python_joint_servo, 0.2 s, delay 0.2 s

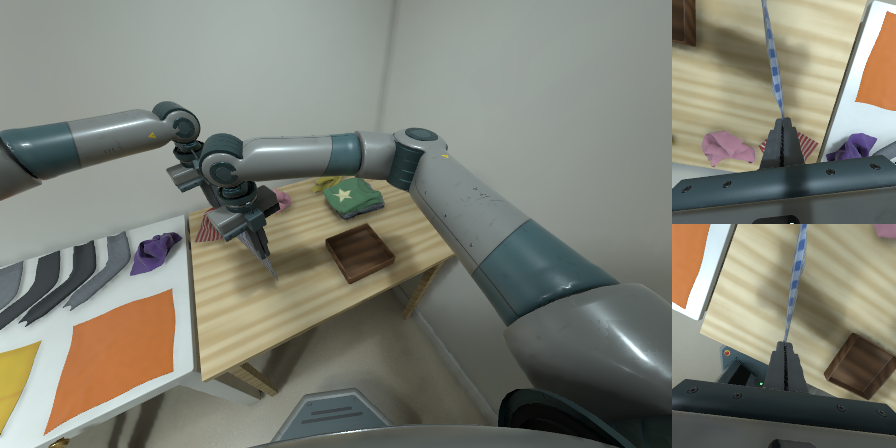R joints 87 -1 -85 97 88 -95 58, 489 136 201, 0 0 -100, 64 -77 0, 2. L joints 96 43 -98 93 -86 86 -91, 654 274 202, 0 0 -100, -64 77 0, 2. Torso joints 736. Base. Camera 137 -8 661, 68 -8 -73, -11 -99 0
right.servo_j([1.521, -0.016, -1.487, 1.700, 1.527, -1.665, 1.014])
right.gripper.move(0.002)
left.servo_j([1.680, 0.748, -1.706, 1.621, -1.500, 1.505, -1.584])
left.gripper.move(0.002)
torso.move(0.736)
base.move(0.000, 0.000, 0.000)

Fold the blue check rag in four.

right.servo_j([1.521, -0.019, -1.487, 1.699, 1.528, -1.666, 1.014])
right.gripper.move(0.003)
left.servo_j([1.680, 0.751, -1.706, 1.622, -1.501, 1.504, -1.584])
left.gripper.move(0.003)
